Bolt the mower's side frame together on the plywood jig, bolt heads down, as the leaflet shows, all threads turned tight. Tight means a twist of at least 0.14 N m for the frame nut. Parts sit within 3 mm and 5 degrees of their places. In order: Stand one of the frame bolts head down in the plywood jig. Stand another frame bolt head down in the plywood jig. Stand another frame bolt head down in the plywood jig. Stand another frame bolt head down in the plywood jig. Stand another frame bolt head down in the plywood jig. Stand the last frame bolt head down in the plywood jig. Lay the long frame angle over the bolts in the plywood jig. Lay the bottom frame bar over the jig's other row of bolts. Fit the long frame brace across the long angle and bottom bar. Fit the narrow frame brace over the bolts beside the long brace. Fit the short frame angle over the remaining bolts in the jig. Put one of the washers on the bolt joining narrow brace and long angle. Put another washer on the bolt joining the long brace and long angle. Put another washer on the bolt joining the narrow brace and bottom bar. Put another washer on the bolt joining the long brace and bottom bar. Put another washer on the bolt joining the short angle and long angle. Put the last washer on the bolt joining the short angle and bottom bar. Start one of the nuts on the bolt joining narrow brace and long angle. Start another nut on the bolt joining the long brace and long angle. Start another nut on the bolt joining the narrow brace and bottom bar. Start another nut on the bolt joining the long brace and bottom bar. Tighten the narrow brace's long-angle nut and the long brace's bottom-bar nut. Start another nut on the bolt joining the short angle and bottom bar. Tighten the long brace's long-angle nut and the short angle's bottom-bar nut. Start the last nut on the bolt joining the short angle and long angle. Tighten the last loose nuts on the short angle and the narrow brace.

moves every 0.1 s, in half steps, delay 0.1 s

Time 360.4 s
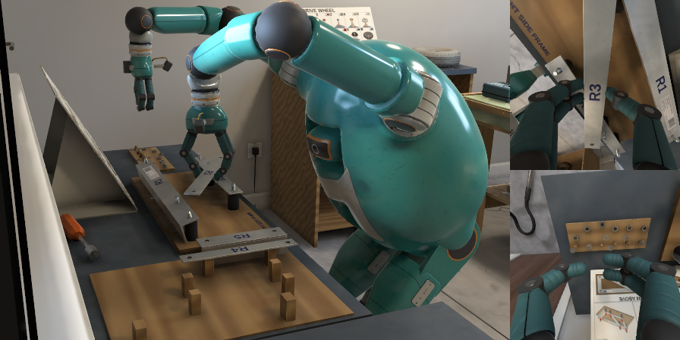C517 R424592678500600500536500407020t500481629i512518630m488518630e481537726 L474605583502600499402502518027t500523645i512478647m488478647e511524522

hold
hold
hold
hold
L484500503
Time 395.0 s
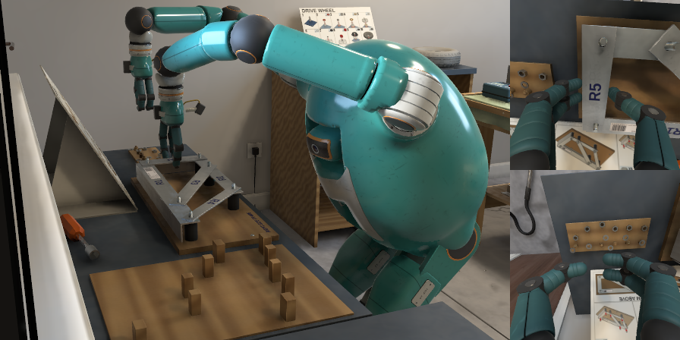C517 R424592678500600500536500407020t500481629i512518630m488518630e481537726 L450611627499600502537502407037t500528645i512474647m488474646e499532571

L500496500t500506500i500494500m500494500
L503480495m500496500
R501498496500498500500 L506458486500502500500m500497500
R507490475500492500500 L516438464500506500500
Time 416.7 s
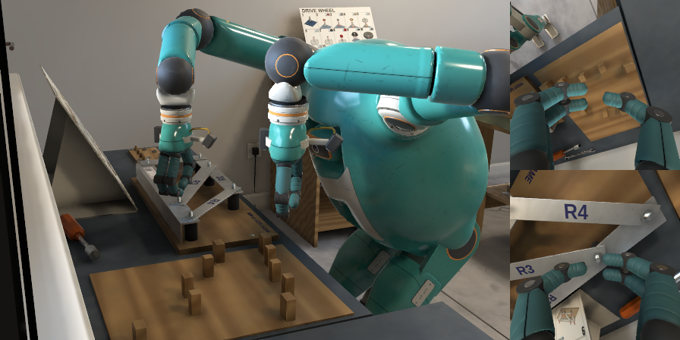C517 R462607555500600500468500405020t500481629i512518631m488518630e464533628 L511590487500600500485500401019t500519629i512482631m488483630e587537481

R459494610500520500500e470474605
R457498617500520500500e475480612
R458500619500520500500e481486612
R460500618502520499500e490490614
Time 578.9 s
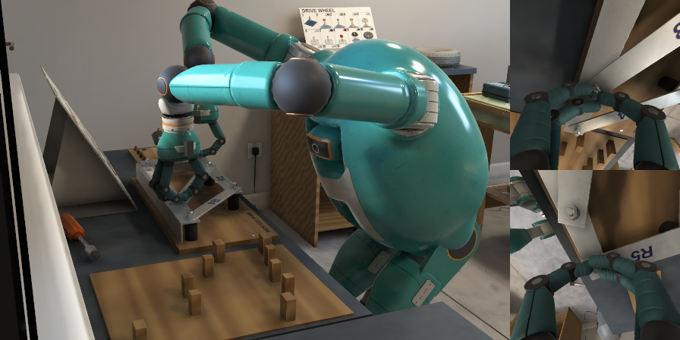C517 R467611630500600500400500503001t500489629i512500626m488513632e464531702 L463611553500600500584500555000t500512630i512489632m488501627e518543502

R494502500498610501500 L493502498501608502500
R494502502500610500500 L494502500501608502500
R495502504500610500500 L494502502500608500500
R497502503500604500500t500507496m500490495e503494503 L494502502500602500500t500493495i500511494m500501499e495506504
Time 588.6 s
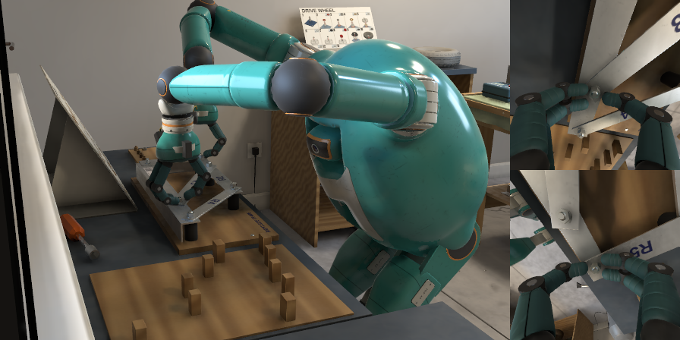C517 R467611630500600500400500495017t500482630i512516630m488517631e464531702 L463611553500600500577500564017t500518629i512483631m488484631e518543502

R503500503500396500500e501504502 L500500506500396500500e502486506
R503500503500396500500 L502500506499394498500
R503500503500396500500 L502500506499394498500
R501500504502396499500e501500502 L499500504500394500500
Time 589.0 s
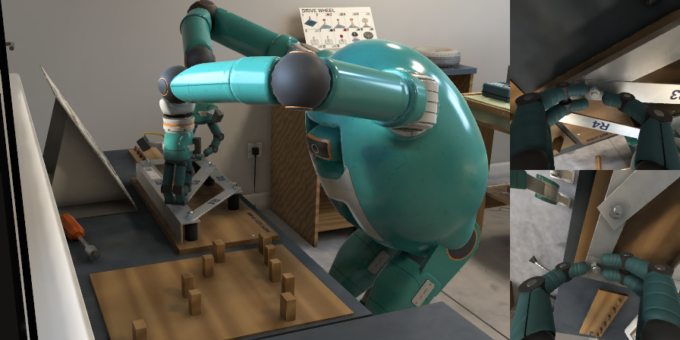C517 R467611630500600500426500432017t500482630i512516630m488517631e464532703 L463611554500600500517500598017t500518629i512483631m488484631e518541503

R499500504500396500500 L497500503500394500500
R501500504500396500500 L497500503500394500500e497486509
R499500504500396500500 L497500503500396500500
R497500503500396500500 L497500503500396500500
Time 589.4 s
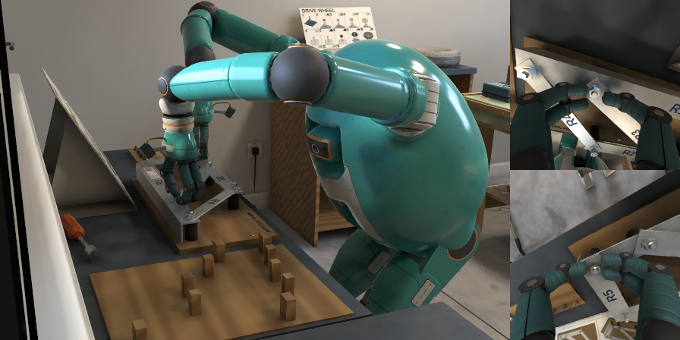C517 R468611631500600500506500400017t500482630i512516630m488517631e464533704 L463612555500600500433500575017t500518629i512483631m488484631e517539504

R497500505502396501500e501502502 L496502501501394498500e498486507
R497500503502396501500 L494500502501394498500
R496500501500396500500 L496498501500396500500
R496500501500396500500e501504504 L496500499500394500500
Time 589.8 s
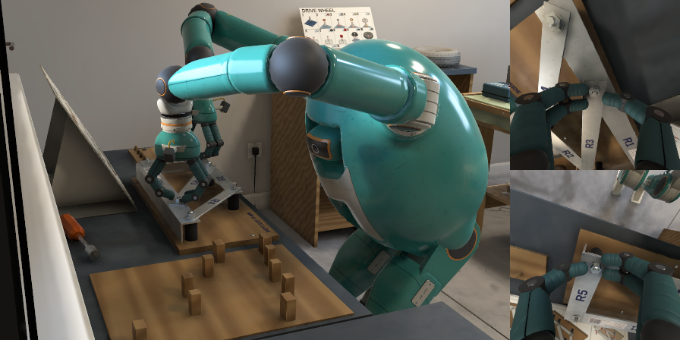C517 R467611632500600500568500426017t500482630i512516630m488517631e464534705 L462611555500600500401500515017t500518629i512483631m488484631e517536506

R496500501500396500500 L495500497499394498500
R496500501502396499500 L497500497499394498500
R496500501502396499500e499502498 L497500497499394498500e500480508
R498500499500396500500 L498500499500396500500
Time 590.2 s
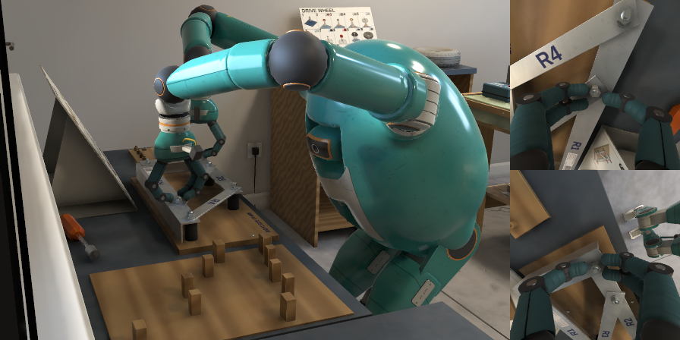C517 R466611633500600500600500506017t500482630i512516630m488517631e464536706 L461612555500600500427500432017t500518629i512483631m488484631e517533507

R497500497500404500500t500505500i500496500m500496500 L499500498500404500500t500495500i500504500m500504500
R498500499500440500500i500495500m500495500 L501500498500440500500t500494500i500505500m500505500
Rt500505500m500495500 L499500498i500505500m500505500
Rt500504500i500495500m500495500 L500500500500496500500t500501500i500505500m500505500
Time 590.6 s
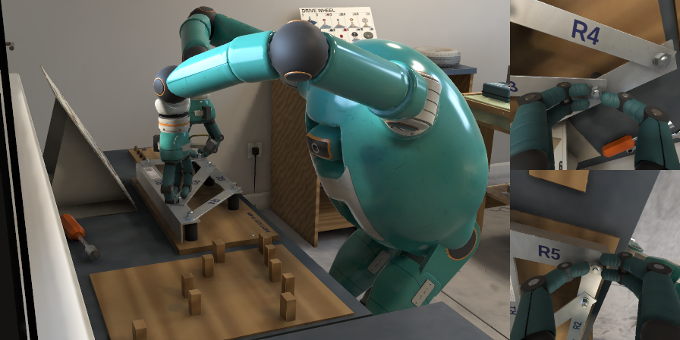C517 R466611632500600500576500565011t500485630i512513630m488514631e464537706 L460611554500600500484500401012t500515629i512486631m488487631e517530509

R500500500500500500500t500503500i500495500m500499500 Li500505500m500505500
Rt500498499i500495500 Li500499500m500505500
Rt500498499i500495500 Li500499500m500505500
Rt500503498i500499499m500496498 Lt500496499i500503499m500501499
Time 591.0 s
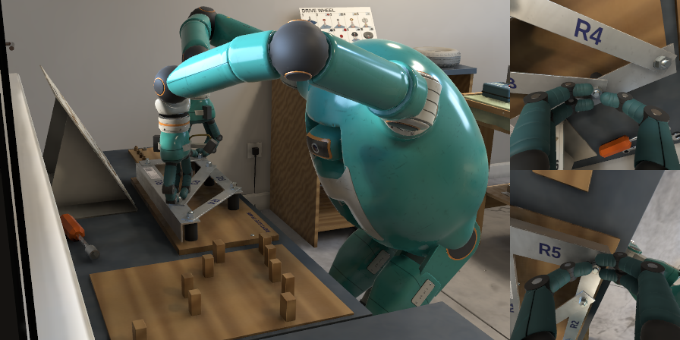C517 R466611632500600500575500566006t500488630i512508630m488513631e464537706 L460611554500600500486500401008t500516629i512490631m488492631e517530509

Rt500509496i500496497m500492496 Lt500490495i500509496m500505496
Rt500510495i500496496 Lt500485491i500513493m500509493
Rt500507496i500498498 Lt500486491i500513492m500509494
Ri500499499 Lt500485491i500515492m500507496
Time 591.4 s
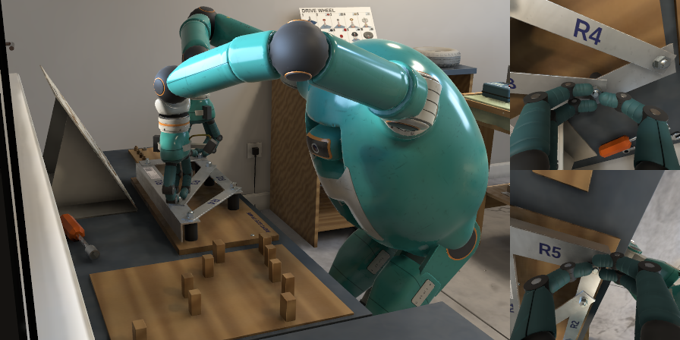C517 R466611632500600500575500566003t500488629i512504628m488512631e464537706 L460611554500600500485500401003t500513629i512489631m488497627e517530509

R501502502500506500500m500491496 L501500502500508500500m500504499
R502502501500542500500t500507496e501494498 L501502504500544500500i500517491
R503502503500582500500t500508495i500498500m500490495 L502502506500584500500t500485490m500503499
R505502503500602500500t500510494i500497499m500489494 L502502506500602500500
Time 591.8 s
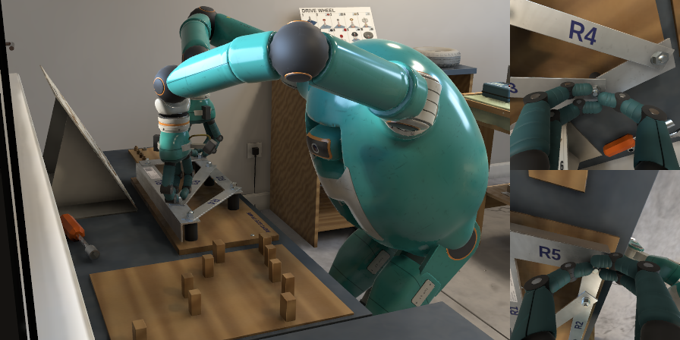C517 R466611632500600500578500562002t500489629i512503627m488513631e464536706 L460611554500600500479500402000t500512629i512489632m488502625e517531508

R505502503500604500500t500511493i500496498m500487493e502494499 L504502505500604500500e499512496
R506502500500602500500t500512492i500496498m500486493 L503502503501606502500
R506502500500604500500t500514491i500496498m500485492 L503502503501608502500
R506502498500604500500i500497498e499494496 L503502503501606502500
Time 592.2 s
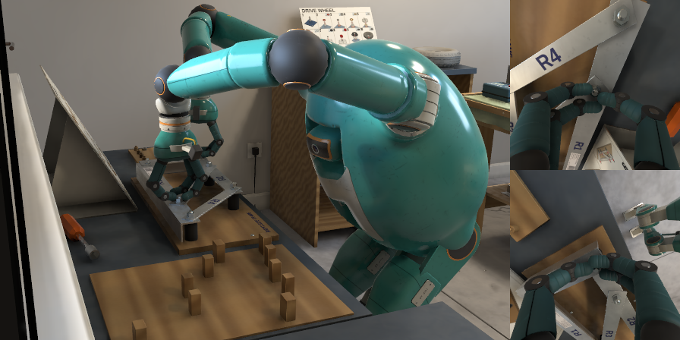C517 R467611633500600500598500482000t500489629i512500626m488513631e464535705 L461611555500600500413500451000t500512630i512489632m488502626e517534507

R505502496498604501500t500515490i500496498m500483491 L504502501501606502500t500485490i500519490m500504498
R505502496498602501500 L504502501501606502500e502510493
R505502494500602500500 L502504501498606501500
R503502495500604500500e497492490 L502504499498606501500
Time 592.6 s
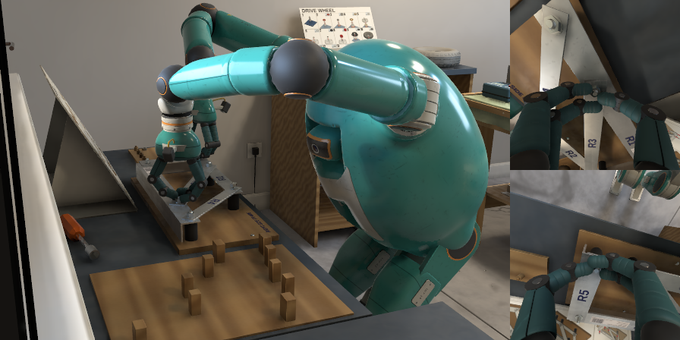C517 R467611632500600500558500418000t500489629i512499626m488513632e464534705 L462611555500600500404500528000t500512630i512488632m488503626e517537505

R502502493498604501500 L503504497501606502500
R500502494498602501500 L503504497502604501500
R500502494498604499500e500494492 L501504498500606500500e501510496
R498502494499602498500 L501504496500606500500
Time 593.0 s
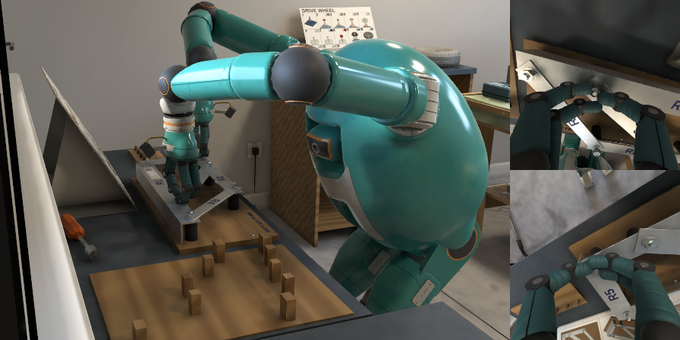C517 R468611631500600500483500401000t500489629i512499626m488513632e464533704 L463611555500600500452500588000t500511630i512488632m488503626e518540504

R496502495500602500500 L499504496500606500500
R496502495500602500500 L499504496500604500500
R494502495498604501500e500494494 L497504497501604502500e503508497
R494502495498604501500 L497504497502606499500
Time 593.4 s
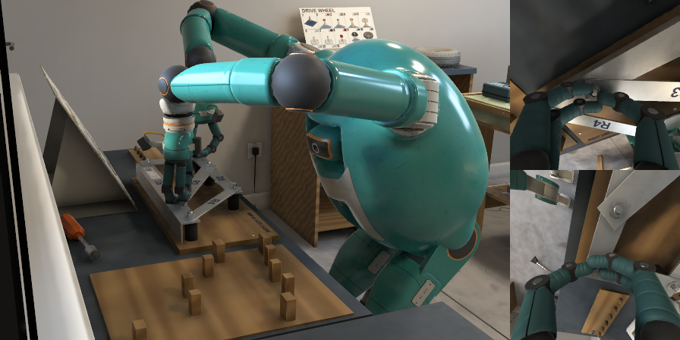C517 R468611631500600500419500441000t500489630i512499626m488513632e464532703 L463611554500600500529500596000t500511630i512488632m488503626e518542503

R493502498500604500500 L497504497500606500500
R494504500500604500500e501492496 L495504497500606500500
R494504500500598500500t500512493i500497498m500486493 L496504499500606500500
R494504502500560500500t500504498i500499499m500495498 L496504499500604500500e496510501
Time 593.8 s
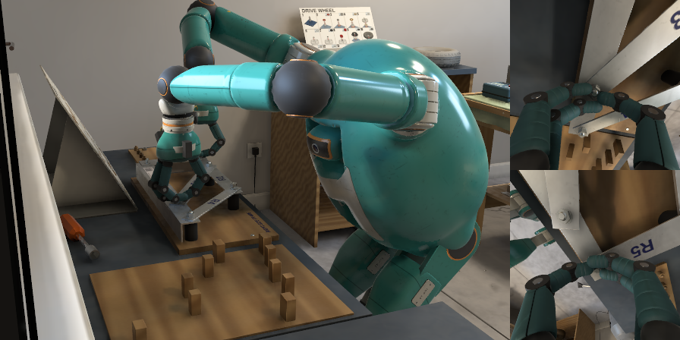C517 R467611630500600500401500516000t500490629i512499626m488513632e464531702 L462611553500600500589500546000t500511630i512488632m488503626e518544502

R496504501500524500500t500499500i500501500m500501500 L496504499500600500500t500488492i500516491
R498504501500504500500t500498500i500502500m500502500 L496504501500562500500t500496498i500506498m500501500
Rt500496500i500504500m500504500 L498504501500524500500t500501500i500499500m500499500
R498502501t500495500i500505500m500505500 Lt500502500i500498500m500498500
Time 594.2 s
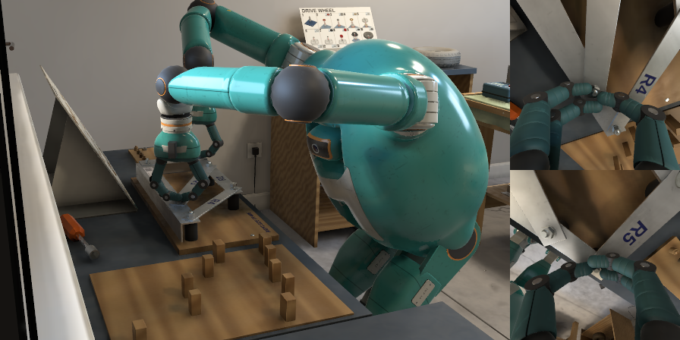C517 R466611630500600500409500542001t500489629i512500627m488514632e464531702 L462611553500600500599500483000t500512630i512488633m488503626e517546502

Rt500491500i500514502m500508499 Lt500503500i500496500m500496500
Rt500495500i500514503m500503499 Lt500504500i500495500m500495500
Ri500512503m500500499 Lt500509500i500491499m500484502
Ri500507502m500497499 Lt500507499i500494498m500485503
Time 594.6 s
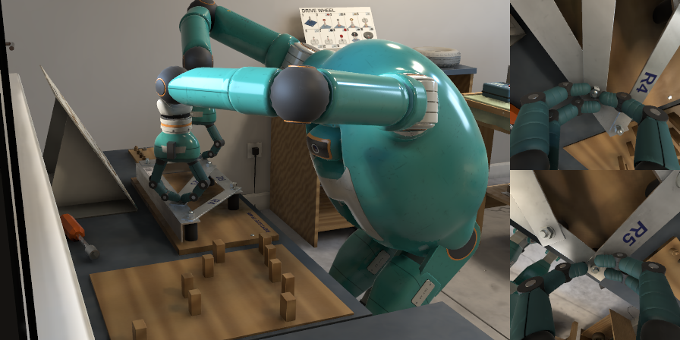C517 R466611630500600500409500542017t500481629i512510628m488520631e464531702 L462612553500600500598500481005t500515630i512485632m488499626e517546502

Lt500502499i500497498m500487503
Ri500502501 Li500501499m500493502
Lt500498500i500502500
Lm500498501
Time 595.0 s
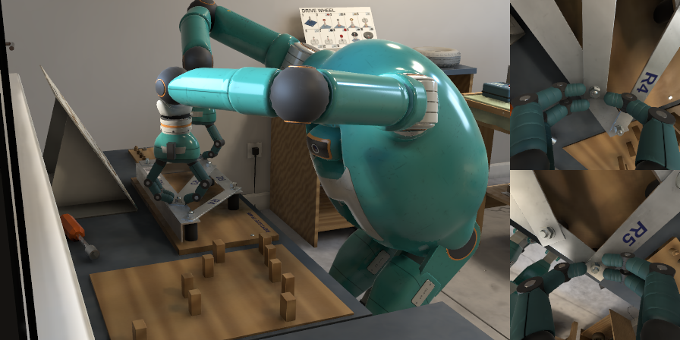C517 R466611630500600500409500542019t500481629i512517630m488518631e464531702 L462612553500600500598500481020t500520629i512480630m488485629e517546502

hold
R500500500500496500500 L500500500500494500500i500501500
R502500499500476500500 L502500499500462500500
R502502499500460500500t500504500i500496500m500496500 L504500499500434500500t500496500i500504500m500504500e504490501
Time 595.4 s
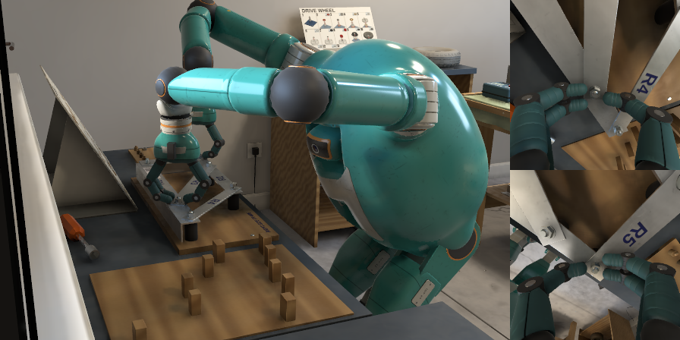C517 R466611630500600500408500538020t500481629i512517630m488518630e464531702 L462612553500600500599500487019t500519629i512482631m488483630e517546502

R502502499500472500500t500505500i500495500m500495500 L502500499500452500500t500495500i500505500
Rt500505500m500495500 Li500505500m500505500
R500500500500498500500t500504500i500495500m500495500 L500500500499498498500t500496500i500505500m500505500
Rt500503500i500495500m500500499 Lt500497500i500505500m500505500
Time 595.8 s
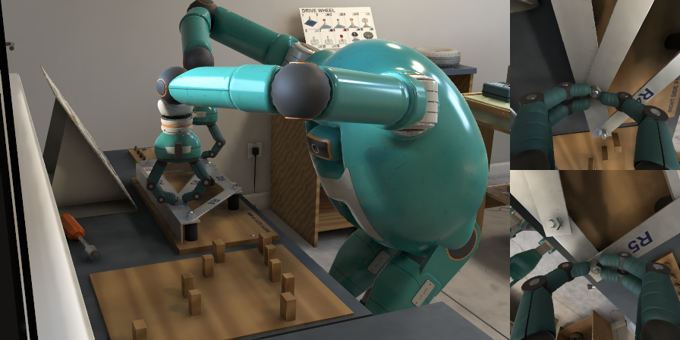C517 R466611630500600500403500522011t500486629i512513630m488514631e464531702 L462612553500600500599500515011t500514629i512487631m488487630e518545502

Rt500503500i500495500m500500499 L500500500500498500500t500497500i500505500m500505500
Rt500498500i500495500 Lt500502500i500499500m500505500
Ri500495500 Li500499499m500505500
Rt500502498i500499499m500498499 Lt500497498i500503498m500501499
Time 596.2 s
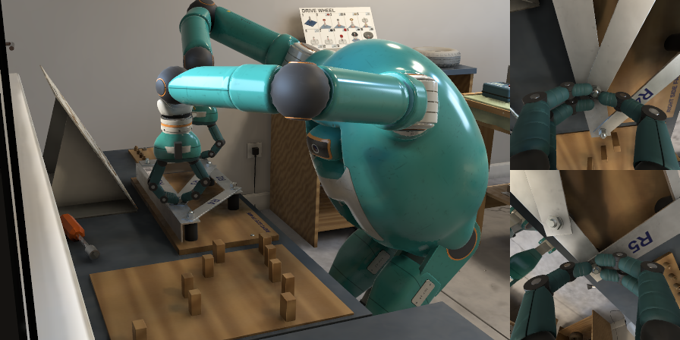C517 R467611630500600500402500522007t500487630i512507630m488514630e464531702 L462612553500600500599500516006t500514630i512488631m488493630e517545502

Rt500509495i500496496m500493497 Lt500491495i500509496m500504497
Rt500514492i500492494m500489495 Lt500486491i500513493m500507494
Rt500514492i500491494m500489494 Lt500486491i500514493m500509494
R498500501500506500500m500487494 L500500500500508500500t500486490i500515492
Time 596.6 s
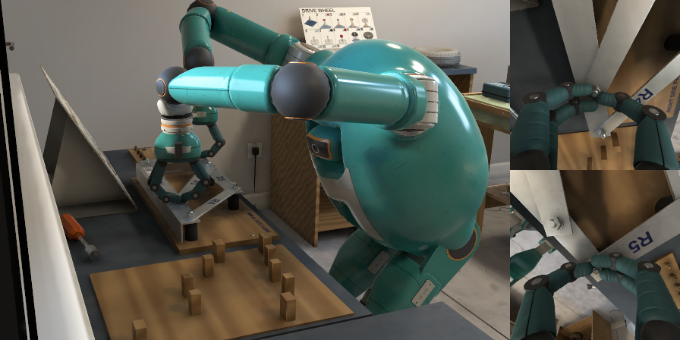C517 R467611630500600500402500522001t500489628i512502626m488513630e464531702 L462612553500600500599500516002t500512629i512488631m488498627e517545502

R496500501500544500500t500514491i500496498m500486493 L498500501500544500500t500485491i500516492m500504499
R494500502500584500500i500496499e503490497 L496502499500582500500t500485490i500517491
R494500502498600501500m500485492 L494502500500600500500m500503499
R495502504498598501500t500511494i500497499m500488494 L494502502500598500500t500489493i500514493
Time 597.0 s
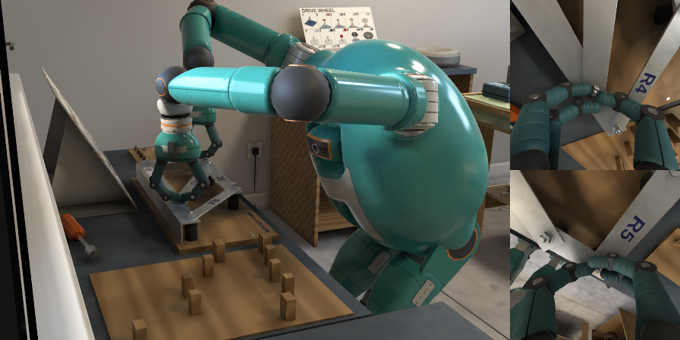C517 R466611630500600500419500559000t500490629i512499626m488514631e464530702 L462611553500600500597500474000t500511630i512487632m488501626e517546502

R495502504499564498500t500504498i500499499m500495498 L496502501500562500500t500496498i500505498m500501500e498504501
Rt500499500i500501500m500501500 L498504501500522500500t500501500i500500499m500499500
Rt500497500i500503500m500503500 L498504501t500502500i500499499m500497500
Rt500496500i500504500m500505500 Lt500504500i500497500m500496500
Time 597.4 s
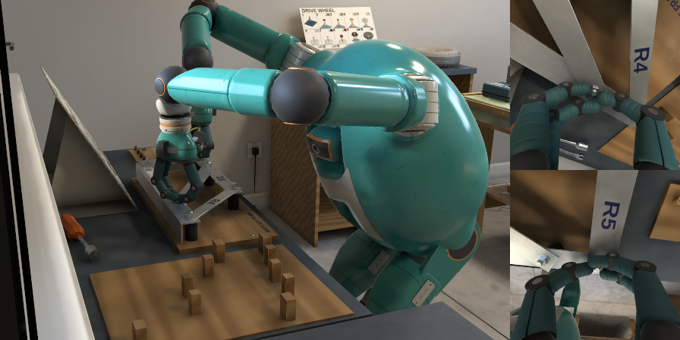C517 R466611630500600500447501585001t500489629i512500626m488514631e464530702 L461611553500600500581500441001t500512630i512486632m488501626e517547502

Rt500496500i500505500m500505500 Lt500505500i500495500m500495500
Rt500493501i500513502m500505499 Lt500508501i500492500m500486503
Rt500495500i500513503m500501499 Lt500505499i500495499m500486503
Ri500512503m500499499 Lt500502499i500498499m500488503
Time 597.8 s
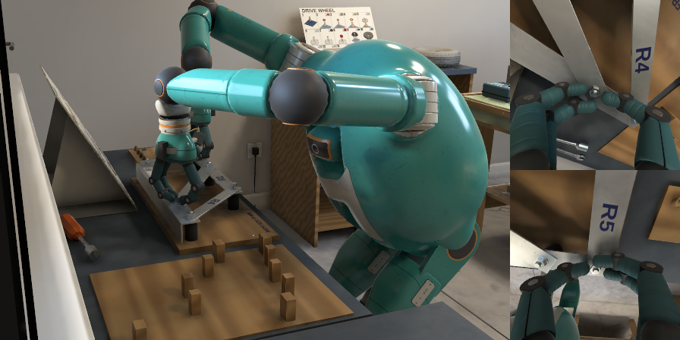C517 R466611630500600500447500585013t500483630i512508627m488519631e464530702 L461612553500600500581500441014t500518630i512481632m488492627e517547502

Rm500498500 Lt500500499i500502499m500493502
Ri500504502
hold
Lm500499501
hold
R500498500 L500498500
R500494500 L500494500
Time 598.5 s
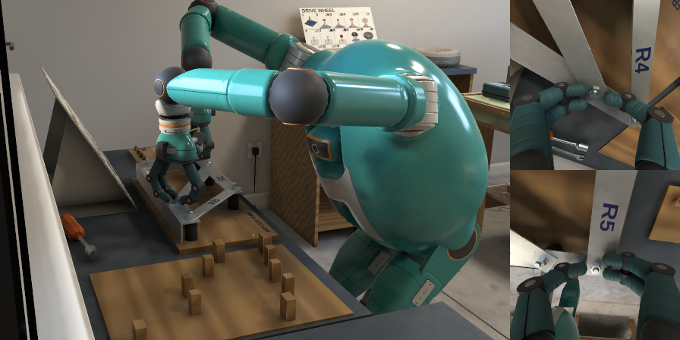C517 R466611630500600500447500585019t500481629i512517631m488518631e464530702 L461612553500600500581500441020t500519629i512482631m488482630e517547502

R497484505500494500500 L502484501500494500500
R493474512500484500500 L505476503500484500500
R481476528500462500500 L506478507500462500500
R469486544500440500500e527504542 L509488508500438500500
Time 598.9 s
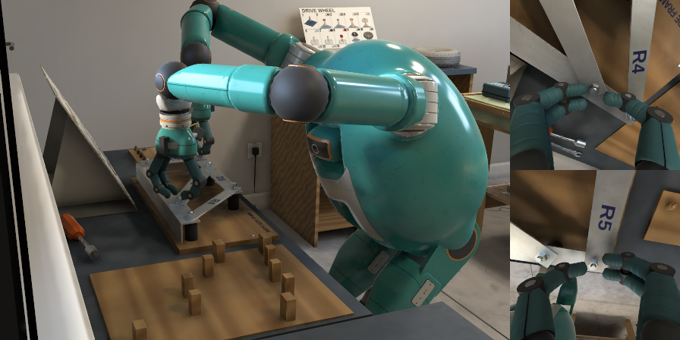C517 R465608632500600500442500581019t500481629i512517631m488518631e466530704 L462609553500600500584500445020t500519629i512482631m488482631e517546502

R461490557500422500500e532512551 L512494511499420498500e502482501
R456490563501410502500e533522555 L514494513501410498500e506480505
R455494565502406501500e534520551 L517494514500408500500
R455496565502406499500e534516544 L516494512500406500500
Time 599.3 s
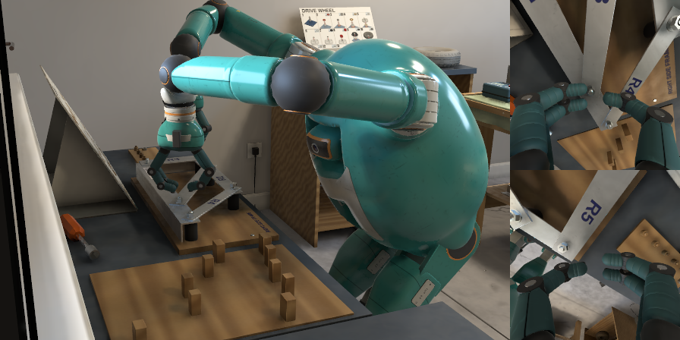C517 R457605643500600499408500539019t500481629i512517631m488518631e472533715 L464606555500600500600500498020t500519629i512482631m488482631e518542502

R455496565500408500500 L514494513500406500500
R455498567500406500500 L515496514500406500500
R455500567502404499500 L517496516500406500500
R455500565502406501500 L517496514501406498500
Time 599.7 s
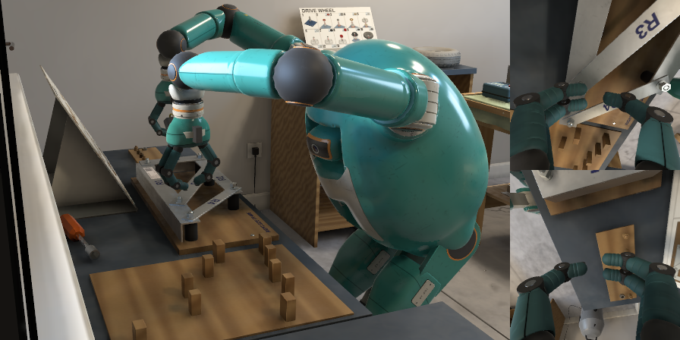C517 R446604658500600499405500470019t500481629i512517631m488518631e480537725 L467605558500600500577500564020t500519629i512482631m488482631e518539503

R453504568501406502500 L516498512501406498500e502482506
R453510566500406500500 L514500513500406500500e502478508
R456520563500406500500 L515500514500408500500e502484506
R461530557501406502500 L517500514499408498500e502484506
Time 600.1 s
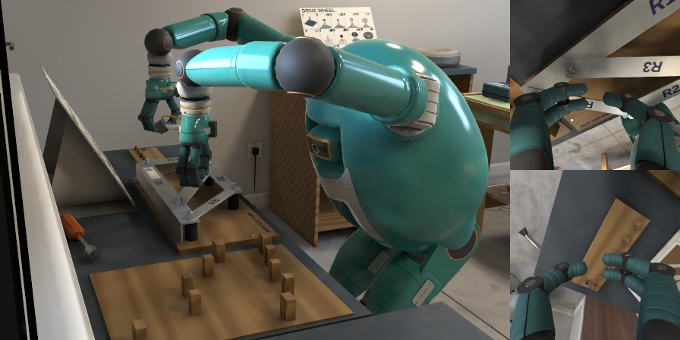C517 R436605672500600500447500415019t500481629i512517631m488518631e485539729 L471605561500600500516500599020t500519629i512482631m488482631e519535504

R463538552501406502500 L517500514500406500500e502480508
R467542549502408499500 L517500516500406500500
R469542544502414499500 L517500514500404500500
R471538538501426502500 L515500514499406498500
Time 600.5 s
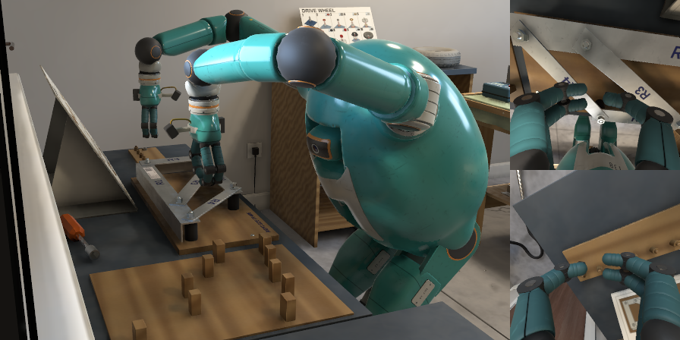C517 R428613684501600500514500401019t500481629i512517631m488518631e485541730 L475605564500600500449500586020t500519629i512482631m488482631e520532505

R479528529501446502500 L517502514501406498500e503478510
R489518518500466500500 L517502516500406500500e503478510
R494508508500482500500 L519502515500406500500e503480510
L520504517500406500500
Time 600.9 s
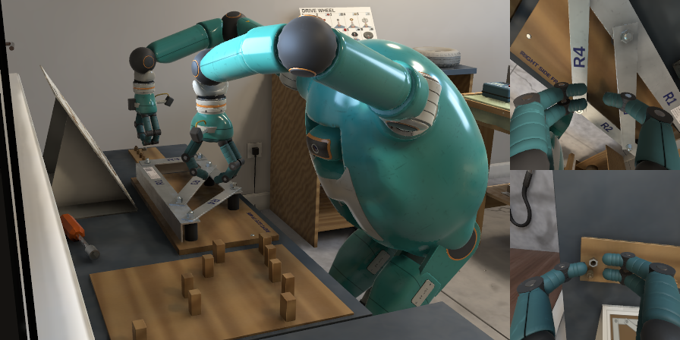C517 R423619691500600500553500415019t500481629i512517631m488518631e484541730 L478605568500600500405500532020t500519629i512482631m488482631e520528507

L517504516499406498500
L517504514501406498500
L514504513500406500500e502478514
L512504511500406500500e501474518
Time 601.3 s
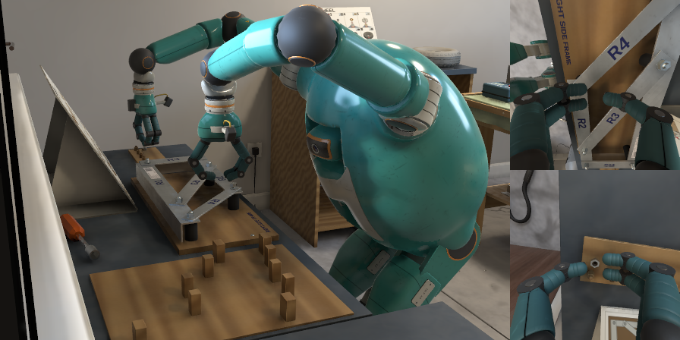C517 R423620691500600500555500417019t500481629i512517631m488518631e484541730 L482606571500600500407500462020t500519629i512482631m488482631e520524509

L512506513500406500500
L514506513500408500500
L514506511501416498500
L511504509501428498500
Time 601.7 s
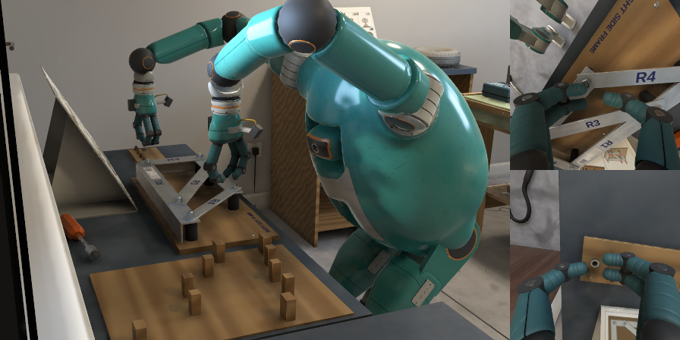C517 R423620691500600500555500417019t500481629i512517631m488518631e484541730 L485607573499600500454499411020t500519629i512482631m488482631e520519513

L506504507500448500500
L504502505500468500500e503484512
L502500501500484500500
hold
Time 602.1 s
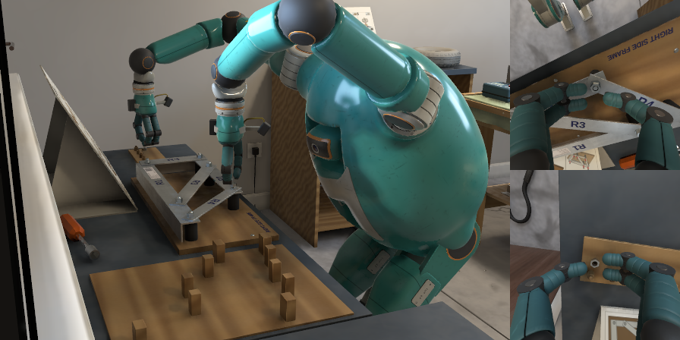C517 R423620691500600500555500417019t500481629i512517631m488518631e484541730 L487608575500600500493500400020t500519629i512482631m488482631e520516516

hold
hold
hold
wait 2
R501510502
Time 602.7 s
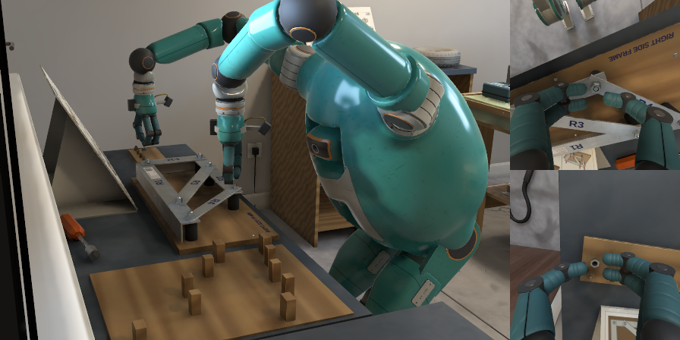C517 R423620691500600500555500417019t500481629i512517631m488518631e484541730 L487608575500600500495500400020t500519629i512482631m488482631e521515516

R501520502
R501522502
R500518500t500505500i500496500m500496500
Ri500495500m500495500
